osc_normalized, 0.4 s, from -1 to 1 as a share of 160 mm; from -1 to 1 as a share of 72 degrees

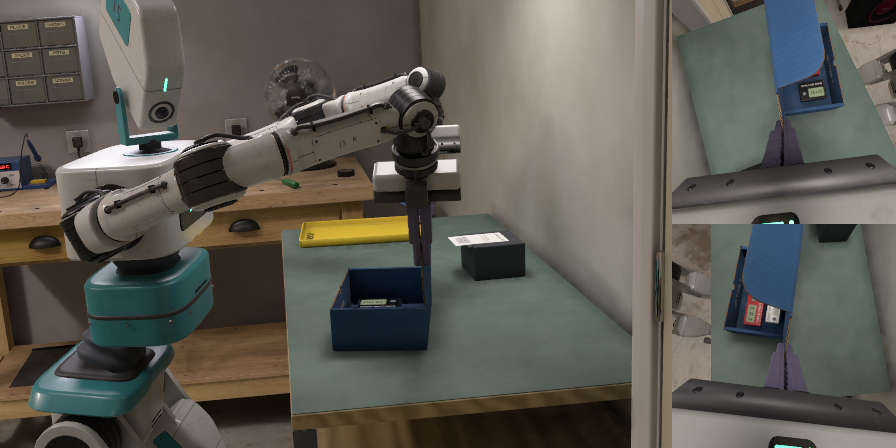R 571 -205 175, 0 37 -93, 100 -2 -1, 2. L 576 115 176, -1 -38 -93, -100 1 0, 2. Base. Camera 625 -1552 548, -14 96 -23, 99 12 -7

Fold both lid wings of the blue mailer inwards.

[-0.053, 0.009, 0.000, -0.003, -0.005, -0.138, 0.94, -0.053, -0.011, 0.000, -0.001, -0.001, 0.146, 0.94, 0.000, 0.000, 0.000]
